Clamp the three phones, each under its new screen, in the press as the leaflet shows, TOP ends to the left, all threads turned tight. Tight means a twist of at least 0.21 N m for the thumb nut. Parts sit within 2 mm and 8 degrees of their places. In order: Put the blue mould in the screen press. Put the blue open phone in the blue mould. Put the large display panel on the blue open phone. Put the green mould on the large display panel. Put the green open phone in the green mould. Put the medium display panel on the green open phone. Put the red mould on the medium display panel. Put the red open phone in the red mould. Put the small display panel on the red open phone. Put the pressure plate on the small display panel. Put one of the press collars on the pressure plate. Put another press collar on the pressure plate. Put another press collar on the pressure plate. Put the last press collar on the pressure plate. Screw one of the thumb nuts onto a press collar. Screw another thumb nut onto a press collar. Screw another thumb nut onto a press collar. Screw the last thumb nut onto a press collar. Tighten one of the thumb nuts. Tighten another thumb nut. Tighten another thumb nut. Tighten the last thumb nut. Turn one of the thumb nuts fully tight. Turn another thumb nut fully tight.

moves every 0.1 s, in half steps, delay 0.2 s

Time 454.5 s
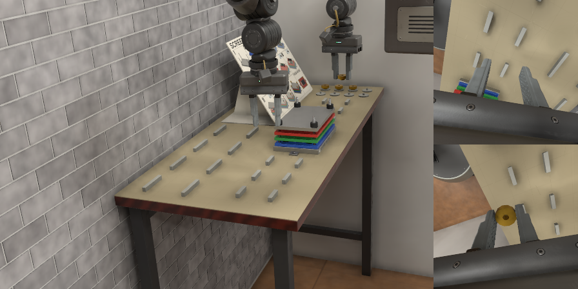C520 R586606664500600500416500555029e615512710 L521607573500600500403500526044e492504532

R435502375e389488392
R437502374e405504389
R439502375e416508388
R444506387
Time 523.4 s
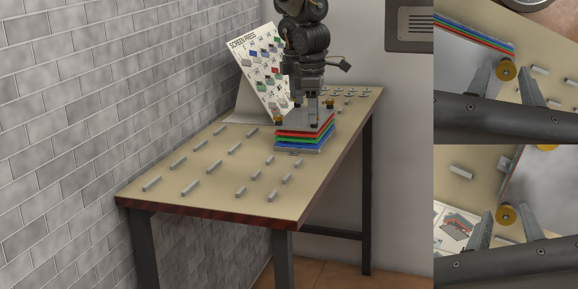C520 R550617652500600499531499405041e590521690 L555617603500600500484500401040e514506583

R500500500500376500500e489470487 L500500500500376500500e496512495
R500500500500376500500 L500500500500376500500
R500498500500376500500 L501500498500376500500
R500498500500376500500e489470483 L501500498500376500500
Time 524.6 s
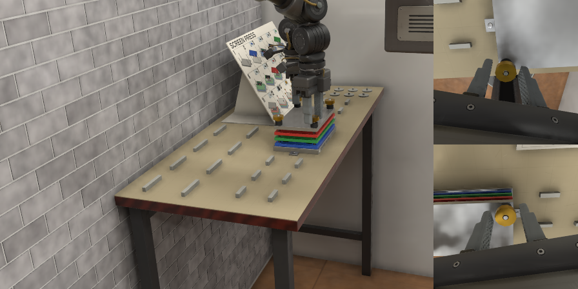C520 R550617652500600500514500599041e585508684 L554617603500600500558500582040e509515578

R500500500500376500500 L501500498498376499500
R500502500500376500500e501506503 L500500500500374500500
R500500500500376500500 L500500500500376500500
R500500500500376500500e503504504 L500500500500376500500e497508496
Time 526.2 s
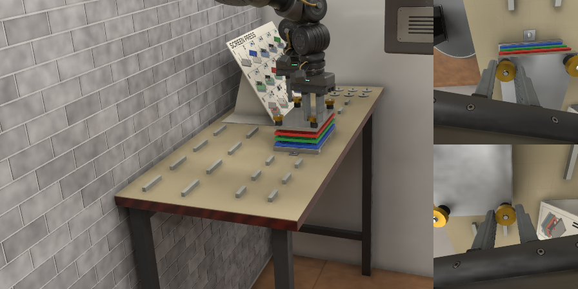C520 R550617652500600501407500537029e586509685 L555617603500600500435501576027e508520576

R500500500500626500500 L502500501500626500500
R500500500500624500500 L502500501500624500500
R500500500500626500500 L502500501500626500500
R500502500500624500500 L500500500500624500500e507482508
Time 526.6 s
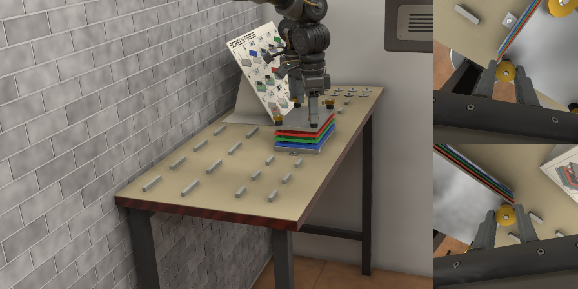C520 R550617652500600500470500595029e588515687 L555617603500600499518501598027e509517578

R500502500500624500500 L500500500500624500500
R500502500500624500500e506524505 L500500500500624500500
R500502500500626500500 L500500500501626498500
R500502500500624500500e500502500 L500500500500624500500
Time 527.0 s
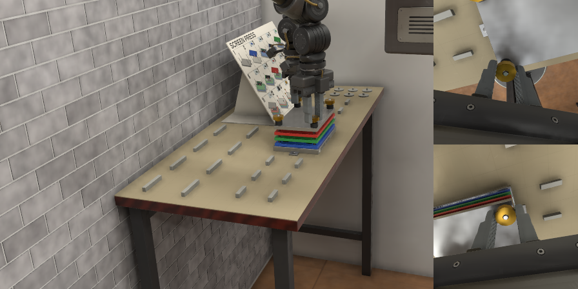C520 R550617652500600500556500583029e590521689 L555617603499600500588501548027e510514579

R500502500500626500500 L500500500500626500500
R500502500500624500500e498496499 L500500500500624500500e509482509
R500502500500624500500 L500500500500624500500
R500502500500624500500e498498499 L500500500500624500500
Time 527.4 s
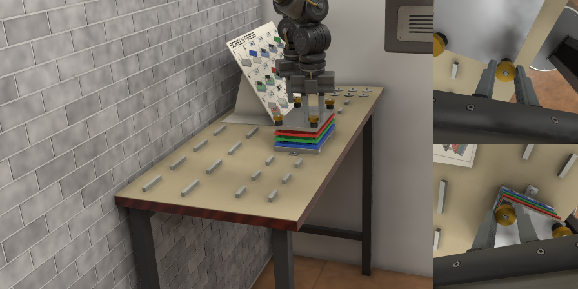C520 R550617652500600500600500508029e590523690 L555617603500600500592500461027e511512580

R500502500500626500500e498498499 L500500500500626500500
R500502500500624500500e500500500 L500500500500624500500
R500502500500624500500e500500500 L500500500500624500500
R500502500500622500500 L500500500500624500500
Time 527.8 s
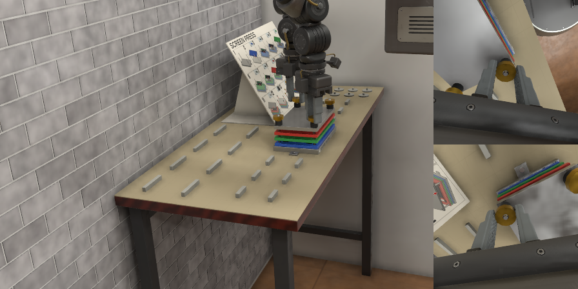C520 R550617652500600500569500428029e590523690 L555617603500600500528500404027e513509582

R500502500500612500500e502516501 L500500500500612500500
R500502500500594500500e500498500 L500500500500594500500
R500502500500558500500 L500500500500556500500
L499500502500522500500
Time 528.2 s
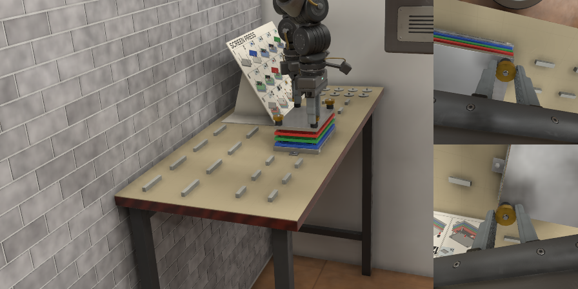C520 R550617652500600500493500400029e591525690 L555617603500600500448500415027e514506583

hold
hold
R500500500500462500511e494488495 L499500502500462500513
R500500500500422500500 L499500502500424500500
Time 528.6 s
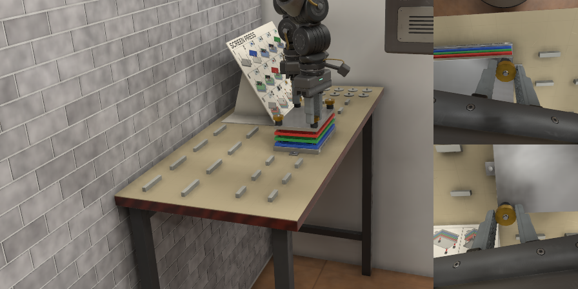C520 R550617652500600500476500403029e590524690 L555617603500600500434500425027e515505583

R500502500500394500500 L499500502500396500500e494508495
R501502498500382500500e489474492 L500500500500382500500
R502498501500378500500 L501498498500378500500
R500496500500376500500 L500498500500376500500
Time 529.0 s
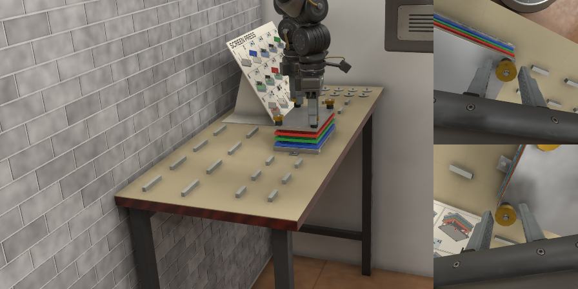C520 R550618652500600500532500405040e590521690 L555618603500600500484500401040e514507583

R500500500500378500500 L500500500500376500500e494514495
R500500500500376500500e490472485 L500502500500376500500
R500498500500374500500 L500500500500374500500
R500500500500374500500e490468485 L501500498500374500500
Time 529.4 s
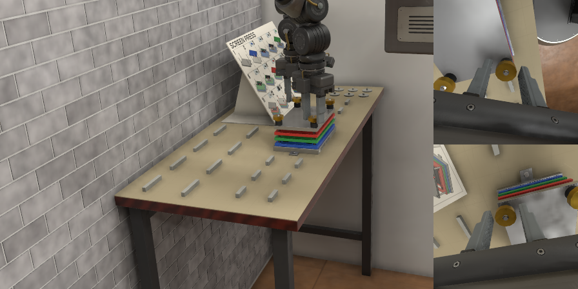C520 R550617652500600500593500464040e588515688 L555617603500600500566500425040e512509581

R500500500500376500500 L501498498500374500500
R500500500500376500500e494486490 L500500500500374500500e496512498
R503500499500376500500 L500502500500376500500
R500498500500374500500e500500500 L500500500500376500500
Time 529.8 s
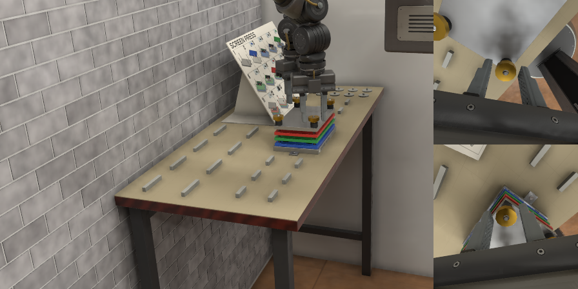C520 R550617653500600500586500550040e585509684 L555617603500600500600500505040e511512580

R500500500500374500500 L500500500500376500500
R500500500500376500500e500502500 L501500498500376500500
R500498500500376500500e503498504 L500500500500374500500
R500500500500376500500e503502504 L501500498500376500500
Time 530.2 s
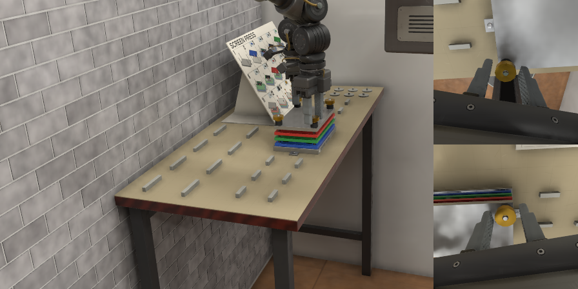C520 R550618653500600500514499599040e585508684 L555617603500600500559500581040e510516578

R500500500500376500500 L502500501500376500500
R500500500500376500500e501502503 L500500500498376499500e496510498
R500500500500376500500e503506506 L500500500500376500500
R500502500498376499500e503506506 L500500500500376500500
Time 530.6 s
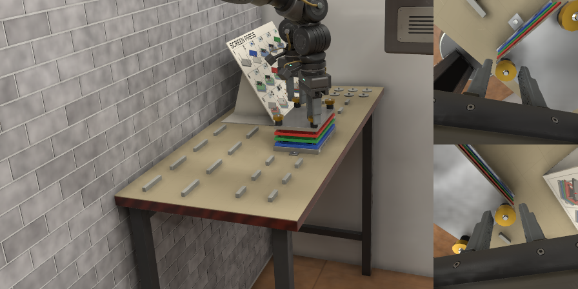C520 R550617653500600501432499573040e585508683 L555617603500600500473500596040e509519577

R500500500500376500500e500500500 L502500501500376500500
R501500498500378500500e500498500 L500500500500378500500
R501498498500388500500 L500500500500390500500
R500498500500412500483 L501500498500412500483
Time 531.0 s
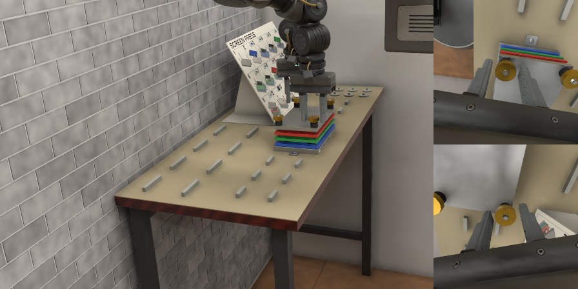C520 R550618652500600500400500492040e585508684 L555617603500600500408500539040e508521576

R500500500500480500500 L501500498500480500500
R500500500500552500500 L500500500500550500500
R500502500500598500500 L500500500500598500500e503484506
R500502500500618500500 L500500500500618500500
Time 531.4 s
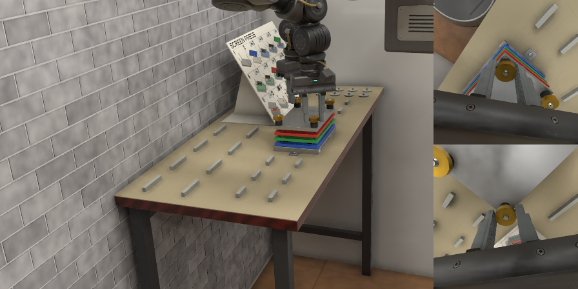C520 R550617652500600500410500456030e585507683 L555617603500600500400500503029e508523575

R500502500500624500500 L500500500500622500500
R500502500500626500490 L500500500500624500490
R500502500500626500500e506520510 L500500500500626500500e507484508
R500502500499626502500 L500500500500626500500
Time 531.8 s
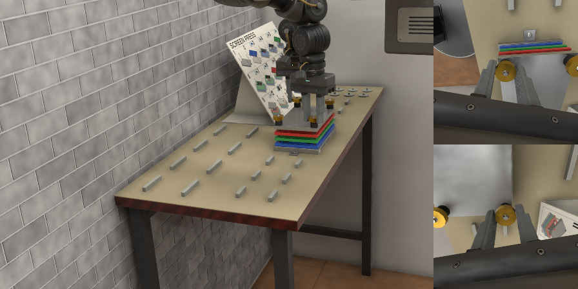C520 R550617652500600501407500536029e587512686 L555617603500600500434500575029e508521576

R500502500499624502500 L500500500500624500500
R500502500500626500500 L500500500500626500500
R500502500500626500500 L500500500500626500500e505482507
R500502500500624500500 L500500500500622500500
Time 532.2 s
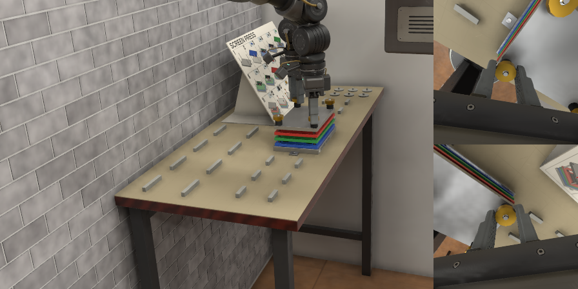C520 R550617652500600500470500596029e588517688 L555618603500600500518500598029e509518577

R500502500500622500500 L500500500500622500500
R500502500500622500500e502510501 L500500500500624500500
R500502500500626500500 L500500500500626500500
R500502500500624500500e500498500 L500500500500624500500e509482509
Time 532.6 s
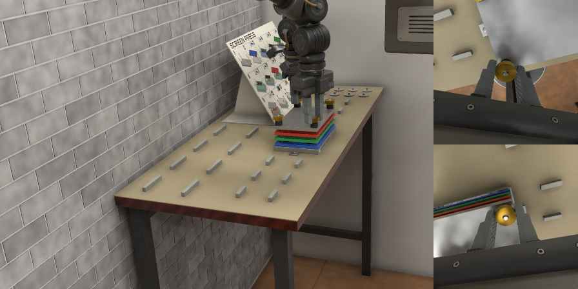C520 R550617652500600500556500583029e590523690 L555618603500600500588500548029e510515579

R500502500500624500500e496498498 L500500500500624500500
R500502500500626500500e498500499 L500500500500626500500
R500502500500626500500e500500500 L500500500500626500500
R500502500500624500500 L500500500500624500500
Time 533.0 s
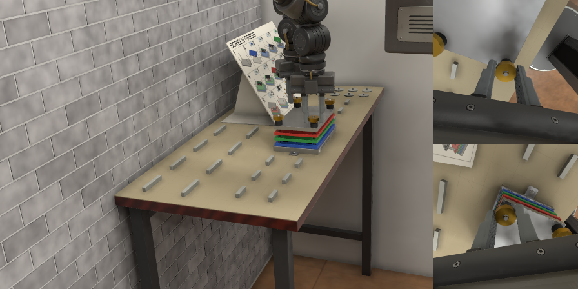C520 R550617652500600500600500509029e590523690 L555618603500600500592500462029e511512580

R500502500500624500500e500498500 L500500500500624500500
R500502500500626500500 L500500500500626500500
R500502500500626500500e498498499 L500500500500626500500
R500502500500622500500e500500500 L500500500500622500500
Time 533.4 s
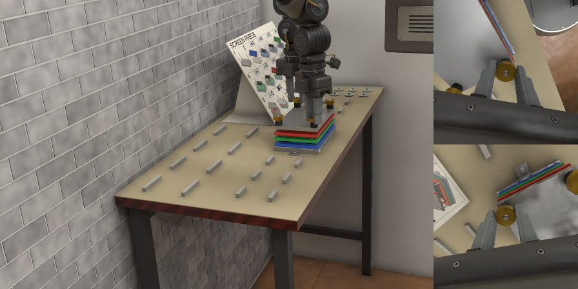C520 R550618652500600500569500428029e590524690 L555618603500600500528500404029e513509582

R500502500500612500500 L500500500500612500500
R500502500500596500500 L500500500500596500500
R500502500500558500500 L500500500500558500500e506490505
hold
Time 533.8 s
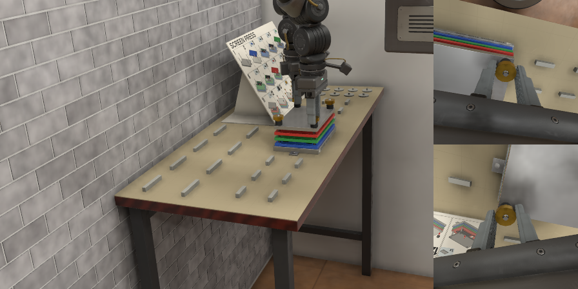C520 R550618652500600500493500400029e591524690 L555618603500600500447500415029e514506583

hold
hold
R500500500500500500500
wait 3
R500500500500462500511 L500500500500464500511
R500500500500422500500 L500500500500424500500
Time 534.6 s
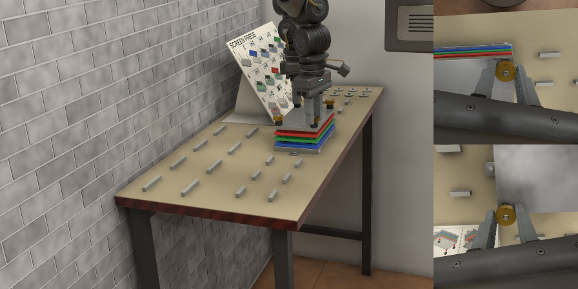C520 R550618652500600500476500403029e591526691 L555618603500600500434500425029e515505584

R500502500500396500500 L500500500500396500500
R500500500500384500500e490472493 L500500500500384500500e492510494
R500500500500376500500 L500500500500376500500
R500498500500374500500 L500500500500374500500
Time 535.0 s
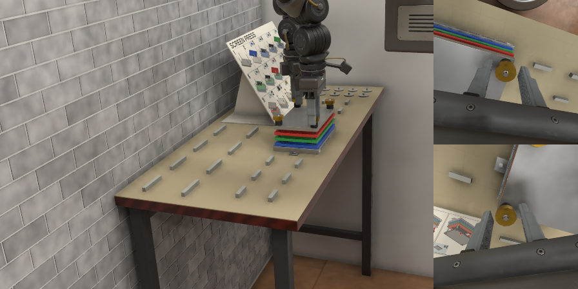C520 R550618652500600500521500402040e590524690 L555618603500600500473500404040e514507583

R503500499500374500500e489472492 L500500500500374500500
R500498500500374500500 L500500500500374500500
R500500500500378500500 L500500500502376501500e496512495
R500500500500376500500 L501500498500376500500
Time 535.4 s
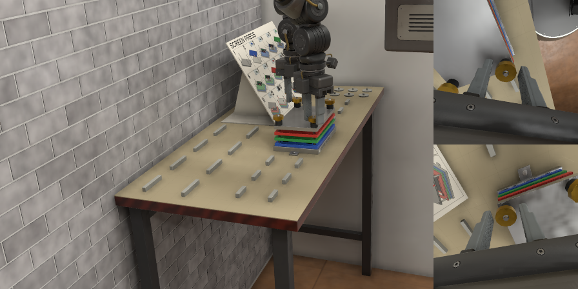C520 R550618652500600500589500455040e589518688 L555618603500600500558500419040e512510581

R500500500500374500500 L503498499500376500500
R500500500500374500500e488468485 L500500500500374500500e498512495
R500500500500376500500 L500500500500374500500
R500498500500376500500e494480490 L500500500500374500500
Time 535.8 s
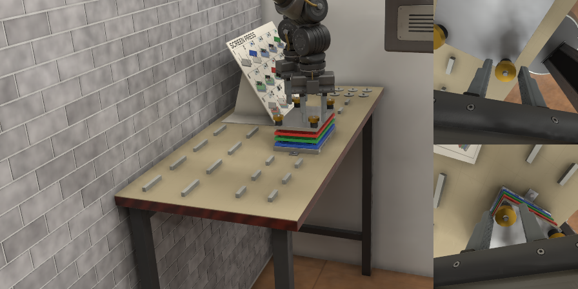C520 R550618653500600500591500541040e587513686 L555618603500600500600500494040e511513580

R500498500500376500500 L500500500500376500500
R501500498500376500500e500502500 L500500500500378500500
R501500498500374500500 L500500500500374500500
R500500500498376499500e503504504 L501500498500376500500e498512495
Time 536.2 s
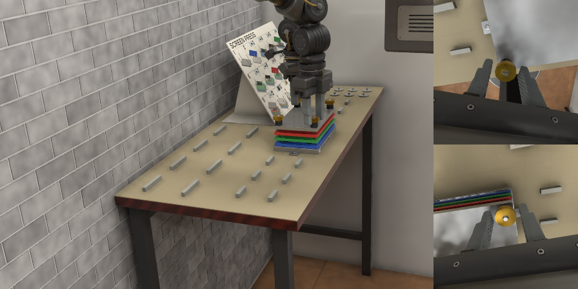C520 R550618653500600501526499597040e585508683 L555618603500600500567500574040e510516578

R500500500500376500500e500500500 L500500500500376500500
R500500500500376500500e503506504 L500500500500374500500
R500500500500374500500 L500500500498374499500
R500500500500376500500e503500504 L500500500498376499500
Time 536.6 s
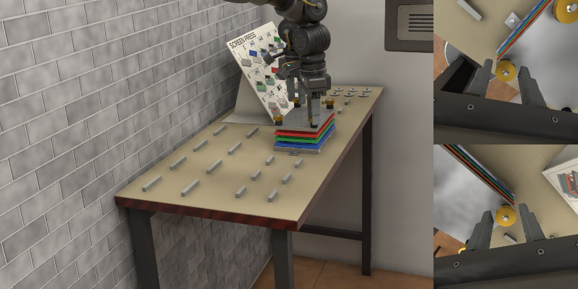C520 R550618652500600500441500581040e585508684 L555618603500600500485500599040e509519577

R500498500500374500500e503502504 L500500500500374500500
R500500500500378500500e503504504 L502500501500378500500
R500500500500388500500 L501500498500388500500
R500500500500410500483 L500500500500410500483
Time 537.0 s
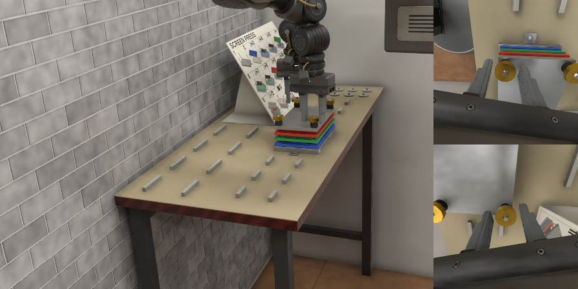C520 R550618652500600500400500504040e585508684 L555618603500600500413500550040e508522575

R500500500500480500500 L500500500500480500500
R501500498500552500500 L500500500500552500500e505486507
R501500498498598499500 L500500500500600500500
R499500502500616500500 L500500500500618500500
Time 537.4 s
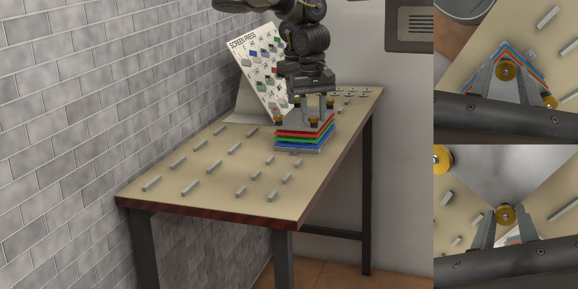C520 R550618653499600500413500451029e585507683 L555618603500600500400500496030e507524575

R499500502500624500493 L500500500500624500500
R499500502500626500504 L500500500500624500490
R500500500500626500500 L500500500500624500500e508480511
R502500501500624500500 L500500500500624500500
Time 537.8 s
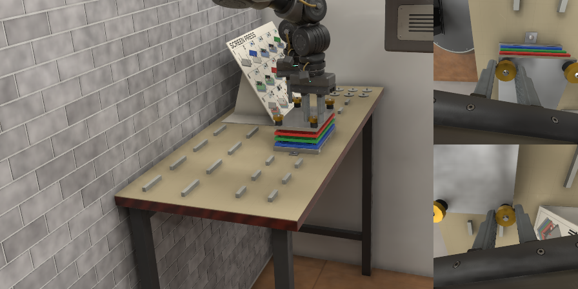C520 R550618652500600500403500526027e587512686 L555618603501600500426500568029e508521576

R502500501500624500500 L500500500500626500500
R502500501500626500500e507526508 L500500500502626501500
R502500501500624500500 L500500500502624501500
R502500501500624500500 L500500500502624501500
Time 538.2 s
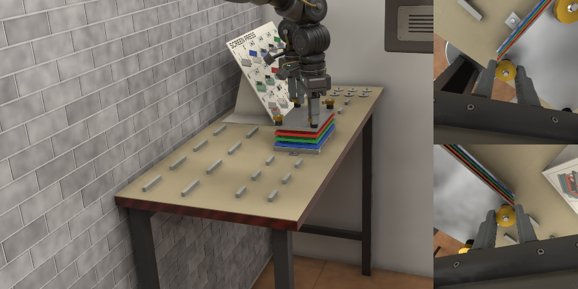C520 R550618652500600500460500592027e589519689 L555618603500600499507500600029e509518577

R500500500500624500500e505522503 L500500500500624500500e508482506
R500500500500624500500e502502501 L500500500500624500500
R500500500500624500500 L500500500500624500500
R501500498500626500500e498496499 L499500502500626500500
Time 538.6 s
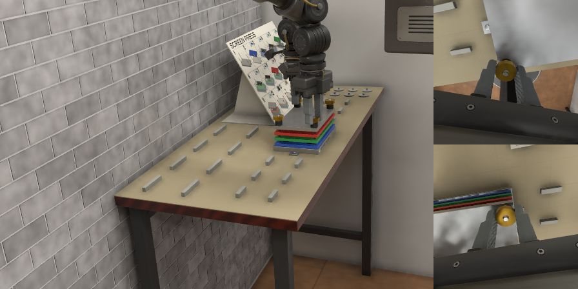C520 R550618652500600500546500589027e590524690 L555618603500600500582500557029e510515579

R501500498500624500500 L499500502500624500500
R501500498500622500500e498496499 L500500500500624500500e507484508
R501500498500624500500e500498500 L502500501501624498500
R501500498500624500500e500500500 L502500501501624498500
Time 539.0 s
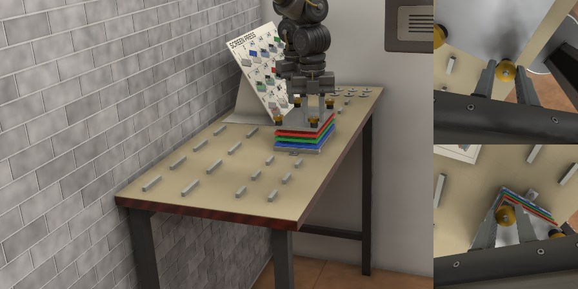C520 R550618653500600500598500519027e590524690 L555618603500600500596500472029e511512580

R500500500500624500500e500500500 L502500501500624500500
R500500500500626500500 L502500501500626500500
R500500500500626500500e500498500 L502500501500624500500
R498500499500624500500 L502500501500624500500
